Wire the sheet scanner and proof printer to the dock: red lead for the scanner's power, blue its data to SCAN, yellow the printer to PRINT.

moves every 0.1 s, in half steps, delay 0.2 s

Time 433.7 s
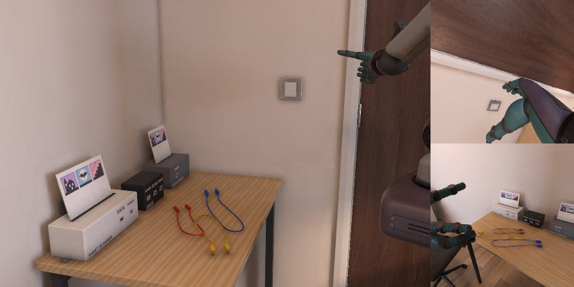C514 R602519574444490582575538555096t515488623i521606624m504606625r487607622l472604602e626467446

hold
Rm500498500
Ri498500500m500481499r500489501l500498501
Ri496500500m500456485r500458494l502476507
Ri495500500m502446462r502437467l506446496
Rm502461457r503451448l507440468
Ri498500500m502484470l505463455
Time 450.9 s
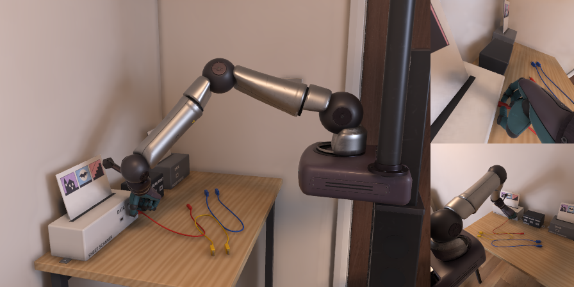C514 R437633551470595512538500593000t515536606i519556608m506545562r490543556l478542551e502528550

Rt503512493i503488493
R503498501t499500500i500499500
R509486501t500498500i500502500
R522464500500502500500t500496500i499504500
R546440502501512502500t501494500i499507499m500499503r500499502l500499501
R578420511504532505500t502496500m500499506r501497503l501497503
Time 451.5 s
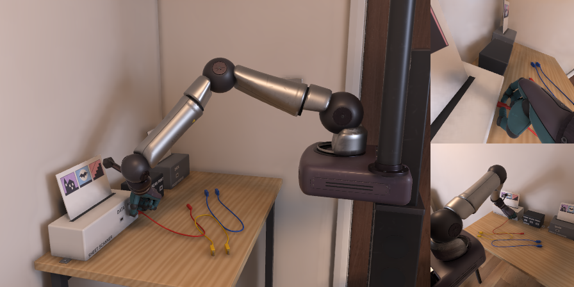C514 R437633551470595512538500593003t514534606i518558609m506545562r490543556l478542551e503527551

R604424526507550506500t503499500m500500507r500499505l500499504
R622444543508564508500i500501500m500500506r500499504l501499503
R630472557508570508500m500500506l501499505
R632496569508574508500m500499504r500500502
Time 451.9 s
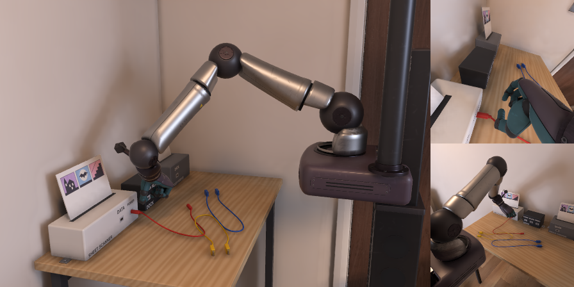C514 R449621554470594519553499585010t517530606i518564608m506544569r490541560l478540554e507517553

R626520574508572508500m500500502r500500502l500500504
R610538573510570509500m500500501r500500502l500500502
R582552563511562506500r500500502
R553558550510548504500r500500502
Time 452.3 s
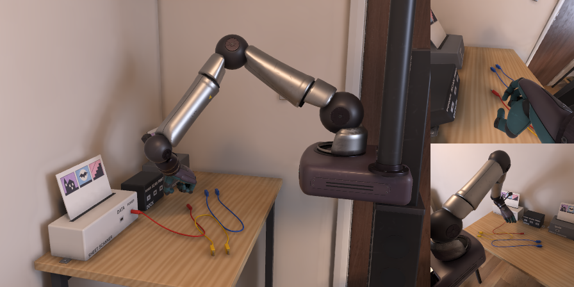C514 R469621564476591533581500559009t517530606i518564608m506544573r490541563l478539559e512512559

R526550532508532503500r500500502
R512532519
hold
hold
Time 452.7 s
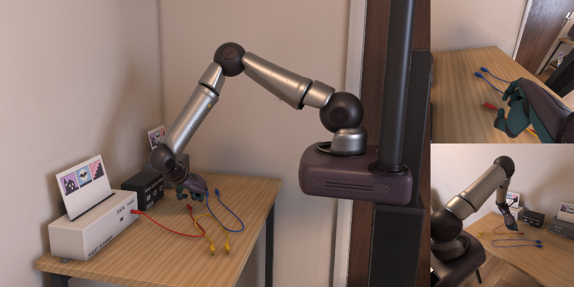C514 R477629572483589543593500536009t517530606i518564608m506544574r490541566l478539560e510517563

hold
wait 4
R498512516t500499501
R495524530500498500500
R494534539t500499500
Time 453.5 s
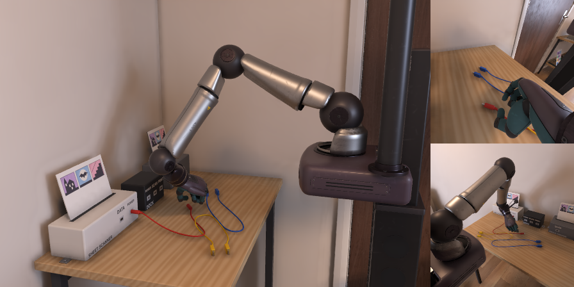C514 R477630573484588544594500535009t517530606i518564608m506544574r490541566l478539560e510519563

R496534536500496500500
R496532528
R499532518
R500530511500498500500
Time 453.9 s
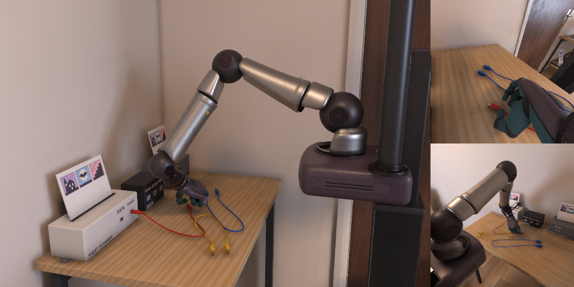C514 R476636578483588544593500536010t517529606i518564608m506544574r490541566l478539560e509522565

R500528506
R501522502
R503518501
hold
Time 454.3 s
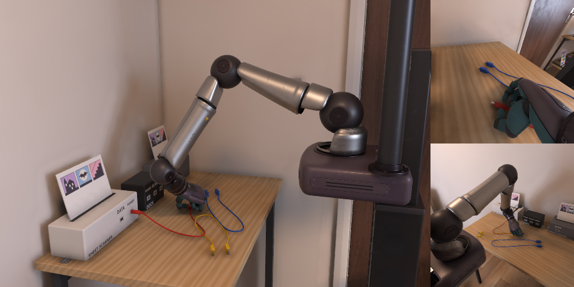C514 R476640580483588544593500537010t517529606i518564608m506544574r490541566l478539560e508526566

hold
Ri500501500
hold
Rt500500501
hold
R503502501t500504501i500496501
hold
Rt499504500i500495500
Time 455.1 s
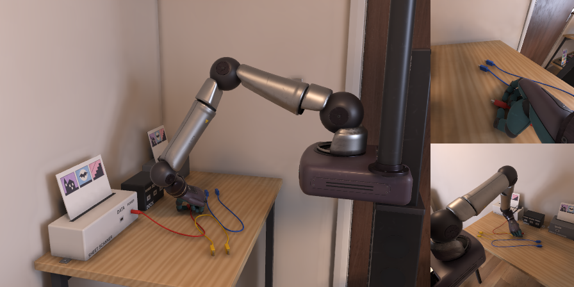C514 R476642580483588544593500537010t518530606i518564608m506544574r490541566l478539560e507528565

Rt499503500i500495500
Ri500495500
Rt500498500i501495500
Rt500504498i501495497m500500499r500500499l500500499
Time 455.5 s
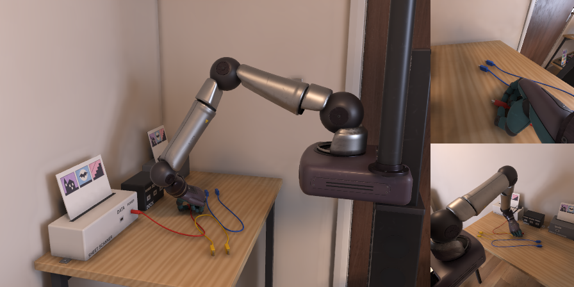C514 R476642580483588544593500537003t518534606i518559608m506544574r490541566l478539560e507528566

Rt501511494i502490493m500500497r500500497l501500497
Rt502517490i503486490
Rt501516491m500500497r500500497l501501497
R502498499t501517491i503484491m500500497r500500497l501501497
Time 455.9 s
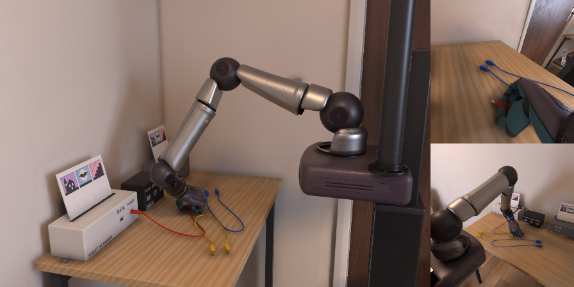C514 R476642580483588544593500537000t518535605i519556607m507544572r490541564l479539558e507528566

R502492499m500500497
R502478499498498501500m500500497r500500497l500500498
R500456500498496501500t501515491i502486491m500500497l500500498
R496440500500482500500t501511494i502490494m500500497r500501497l500500498
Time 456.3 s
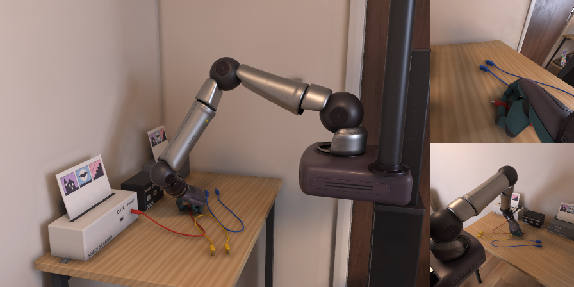C514 R476642580483588544593500537000t518535606i519556608m507544568r490540561l479540554e507528565

R488434496501462497500t501507496i501493496m500500497r500501497l500501498
R475442493501442497500m500500497
R463454489499430498500m500501498r500501498
R453470487497424497500i499493496l500501499
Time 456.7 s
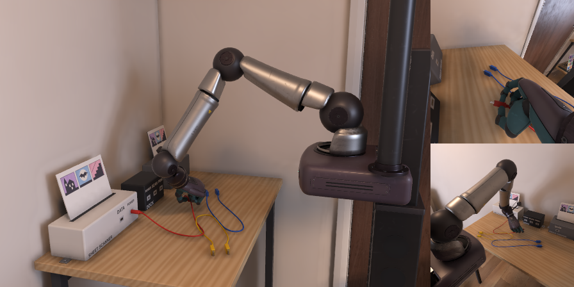C514 R474633580478589541588499548000t518535606i521556608m507544564r490541557l479540552e510521565

R446484485494422496500
R447498487493424494500r499501500
R449508493492428492500
R456516499494440492500t501509496
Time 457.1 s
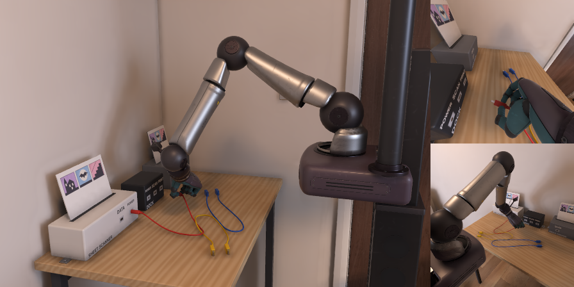C514 R466629577466590528562499579001t518535606i519556608m507545563r490542556l478542551e513513563

R460522503495456493500t501511495i502491495
R470522506498472496500t502510495i502492495
Rt501507496i501493496
hold
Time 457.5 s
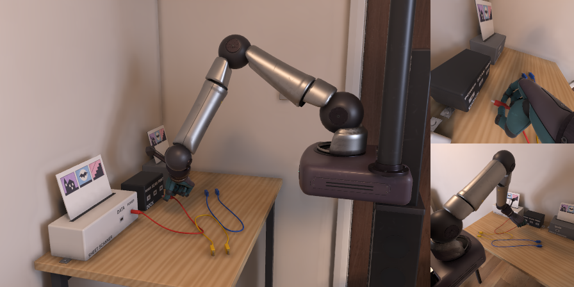C514 R459631576463592513534500594000t518535606i519556608m507545563r490543556l478542551e514512564

hold
hold
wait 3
R487500505t501509495i502492495
R473502509t501510495i502491495
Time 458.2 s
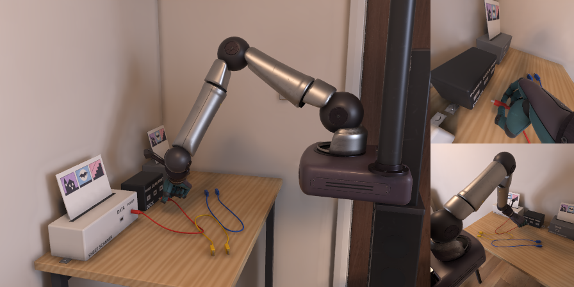C514 R457633577463592512530500595001t519535606i519556608m507545563r490543556l478542551e513513565

R462504513499498503500t501511495i502490495
R464504513
R470502512
R478500509
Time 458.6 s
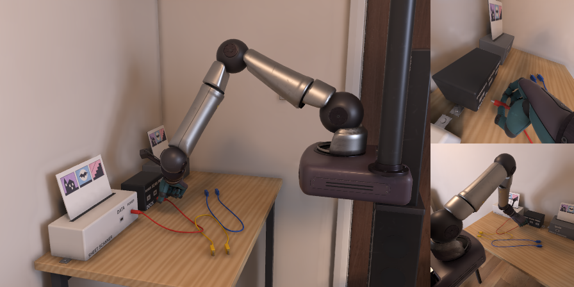C514 R453633578462592512530500595000t519535606i519556608m507545563r490543556l478542551e512515565

R485498506
R488498503
R489498505
R489498505
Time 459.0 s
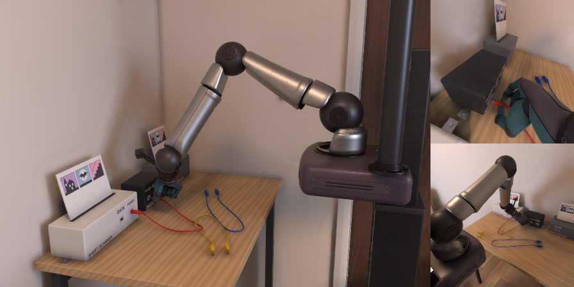C514 R449634579462592511529500596000t519535606i519556608m507545563r490543556l478542551e512517565

R489498505500504500500
R484496504500506500500t502512494i502488493
R482496503500508500500t502514492i502486491
R480496504500510500500t503517491i503484490
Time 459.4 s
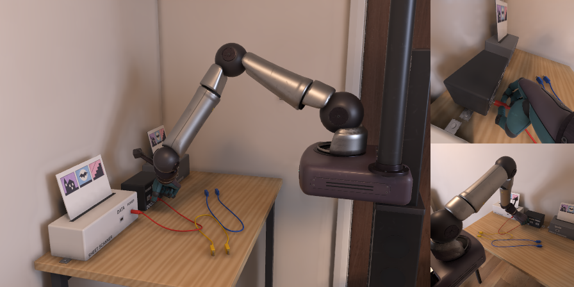C514 R447634580462592512530500595000t518535606i519556608m507545563r490543556l478542551e511518565

R480496504500510500500t504519489i504482488
R480496504500508500500t504521488i504480486
R482496503501506502500t505522486i505479484
Rt505522486
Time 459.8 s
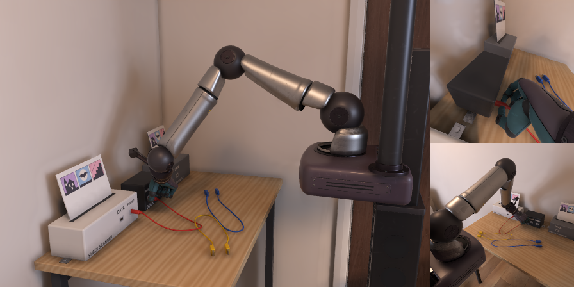C514 R445633580463592514535500594000t517536606i519556608m507545563r490543556l478542551e510520565

R484496504501502502500t504522486
Rt505522486
hold
hold
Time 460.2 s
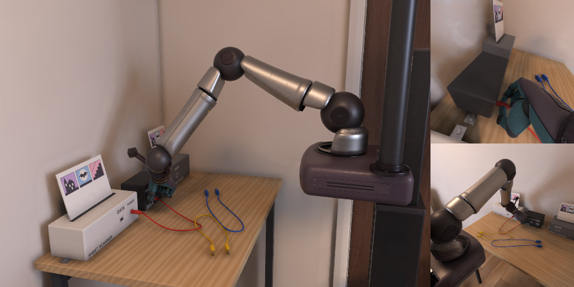C514 R445633580463592515537500593000t515536605i518557608m507545563r490543556l478542551e510520564

R494498502500494500500
R501498502500490500500
R506498500500486500500
R511500500500486500500
hold
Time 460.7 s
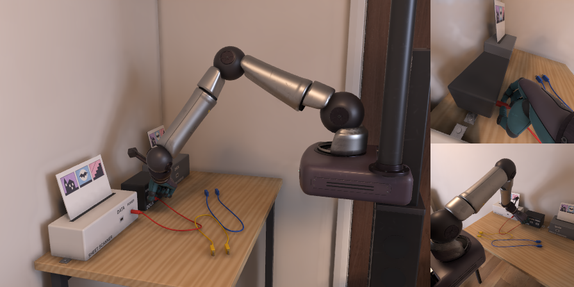C514 R445633580463592514535500594000t515536605i518556608m507545563r490543556l478542551e510520564

hold
R506498500t503520487i504480486
Rt503521486i505480485
Rt503522485i505479484
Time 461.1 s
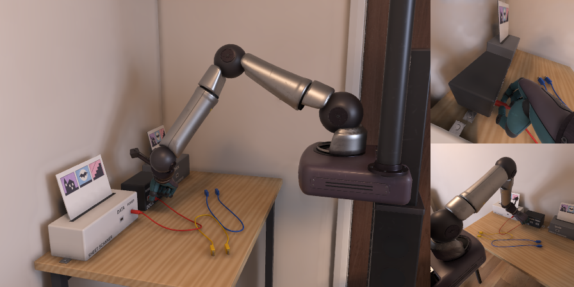C514 R445633580462592512530500595000t517536606i519556608m507545563r490543556l478542551e511518565

hold
Rt502512493i503488493
R502500499t500499500i500499500
R509488501498500501500t500498500i500502500
R520466501497498499500t500496500i500504500
R541442511494488496500t500494500i500507499m500499503r500499502l500499501
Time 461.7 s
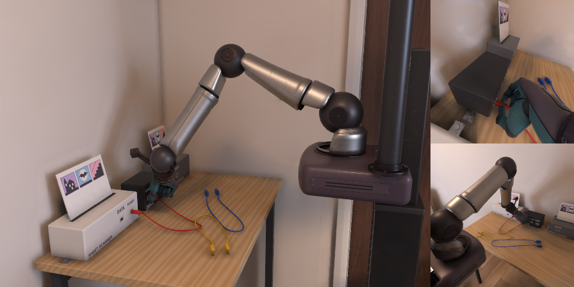C514 R446633580462592512530500596000t517535606i518556608m507545563r490543556l478542551e511518565

R566424529490470491500t500496500m500499506r501497503l501498505
R586424551485454489500t500499500i499503500m500500506r500498506l500499504
R597438566481442486500m500500506r500499504l501498504
R598456574481434486500t501501500m500500505l501499504
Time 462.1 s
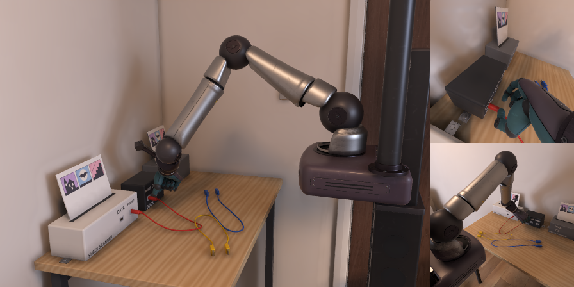C514 R450627581463593507524502597009t517529606i518563608m507544566r490541558l478540552e516510568

R597472577481430486500m500500504r500500502l501500504
R593484578485430489500r500500502
R591492579488430492500r500500502
R589498578490430496500r500500502l500500501e588480546
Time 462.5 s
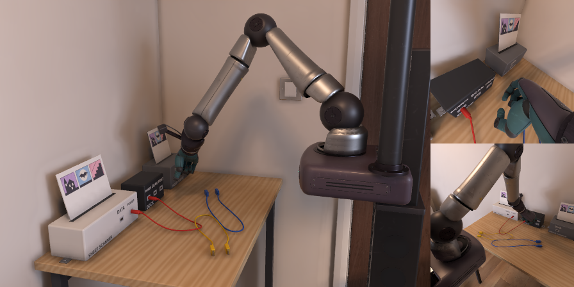C514 R465618591472595487492511599009t517530606i518564608m507544573r490540562l479539558e536495577

R586504577493430499500m500500501r500500502e568488533
R583508576493430505500e554498532
R583512574494430511500e552512543
R582518572493430516500e565530564
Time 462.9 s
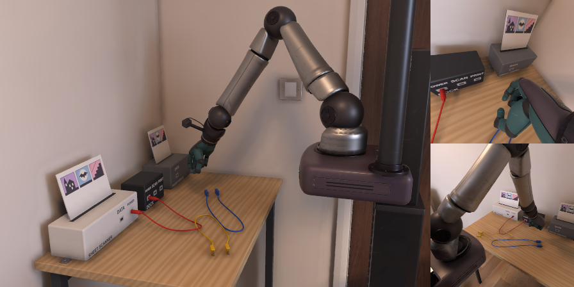C514 R479618603483595472456518588009t518530606i518564608m507544574r490540565l479539560e550491585

R583524570491430521500e575548582
R578532563492432527500e578566589
R568540554491436532500e572582589
R552546537493446531500e559588580
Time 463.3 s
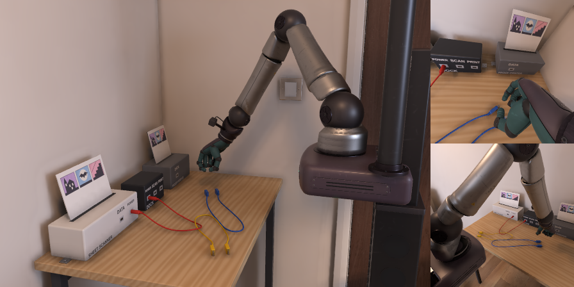C514 R492620615489593464425516564008t518530606i518564608m507544574r490540566l479539560e559494593

R534548520495456526500e544584564
R519540505497470519500e527564545
hold
R503510497
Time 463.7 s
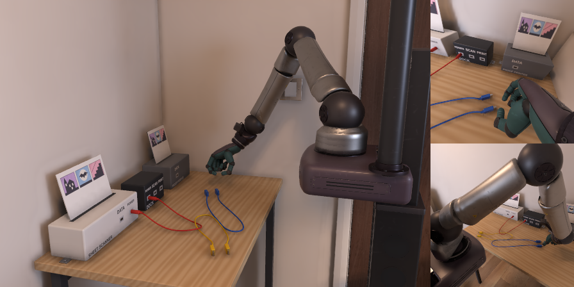C514 R501627622488589457407505537008t518530606i518564608m507544574r490540566l479539560e569507606

hold
hold
hold
hold
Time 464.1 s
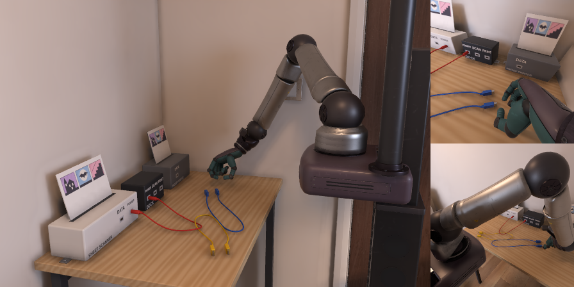C514 R502630622487588455404501530008t518530606i518564608m507544574r490540566l479539560e571512609

hold
R500498496
hold
hold
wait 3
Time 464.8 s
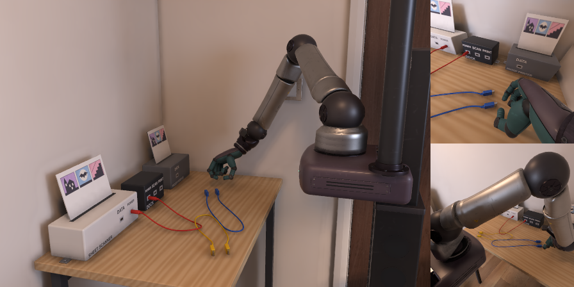C514 R502631622487588455405501530008t518530606i518564608m507544574r490540566l479539560e571512609

hold
R498498496499510492500t500498500i500502499
R498494494498520484500
R494490492497538473500i500501500
R493484488498550464500
R493480483501560461500
R492478480504564462500
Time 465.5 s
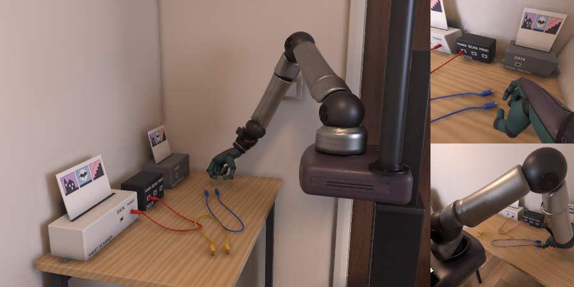C514 R501630621489589455408508538011t518529606i518566607m507544574r490540566l479539560e568508607

R493478477508568466500
R492478475509572470500
R494480474512574478500
R494482474513578484500
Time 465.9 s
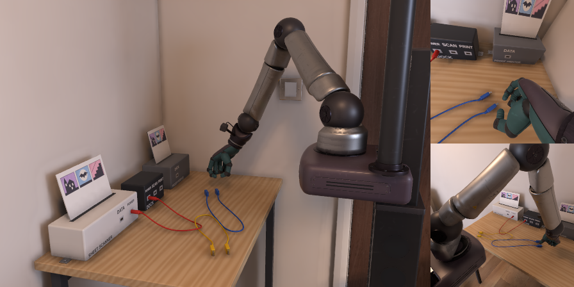C514 R500628619493591459429525566011t518529606i518565608m507544574r490540566l479539560e557498595

R497484473515580489500e436470414
R499486472515582494500e445478423
R501490471514582498500
R504492472513584501500
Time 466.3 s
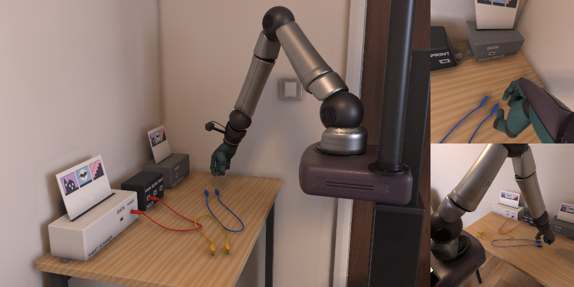C514 R499625615487594468465526590011t518529606i518565608m507544574r490540566l479539560e546491582

R506494472513584505500
R506494472513584505500
R506496472516584507500
R506498472516584507500
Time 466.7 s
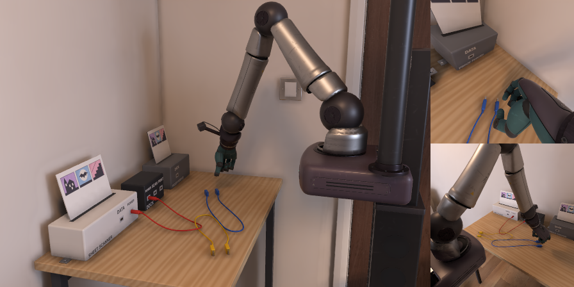C514 R498623612476596484509519598011t518529606i518565608m507544574r490540566l479539560e540489573

R506500472518584506500
R506502474518584506500
R509506475521582504500
R510512476523582503500
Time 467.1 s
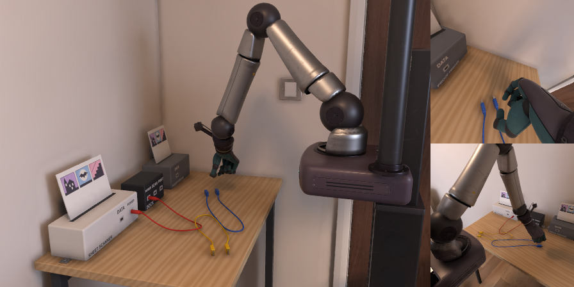C514 R499623608470595505552512585011t518529606i518565608m507544574r490540566l479539560e534490568

R509520481524578501500
R508528488525572498500
R505534496522558500500
R503536503517544499500
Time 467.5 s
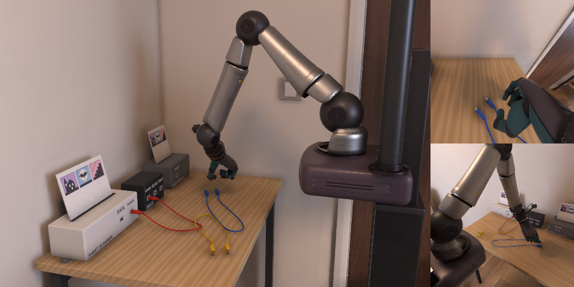C514 R500624606475592529584505555011t518529606i518565608m507544574r490540566l479539560e525496565

R502526504511526500500
R502516504
R501506502
hold
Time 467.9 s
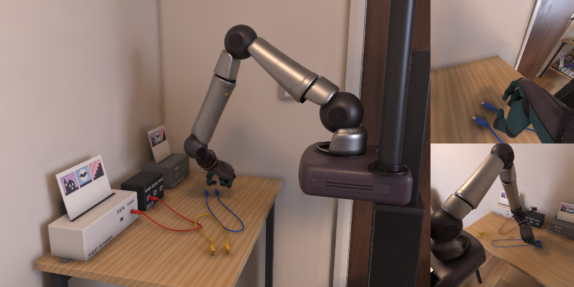C514 R501630606486589544596500530011t518529606i518565608m507544574r490540566l479539560e518506564

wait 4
R503498503
hold
hold
hold
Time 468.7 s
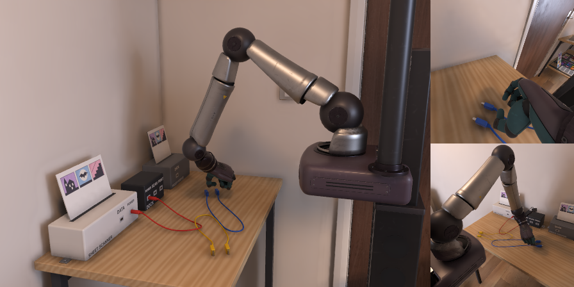C514 R501631606487588545596500528011t518529606i518565608m507544574r490540566l479539560e517507565

hold
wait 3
R469510509504500488500t500502499i500498499
R440520516507500475500t500509497i501491496m500500498r500501498l500500498
R423528519510500466500t500504499i501496499m500500499r500501500l500500499
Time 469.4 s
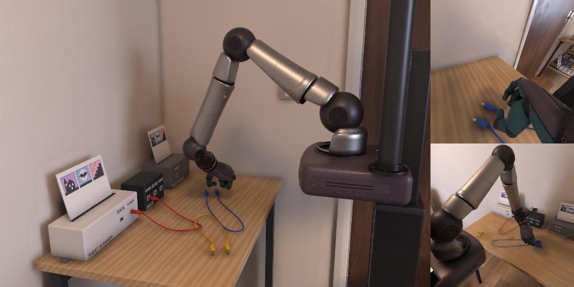C514 R501630607487588545596500528011t518529606i518565608m507544574r490540566l479539560e517507565

R429528516513502462500t501510496i502491496m500500498r500500498l500500498
R448526511511502465500t500497502i499503502m499500501r500500501l500500501
R466524507511502469500
R483520505507500480500m500500502r500500502
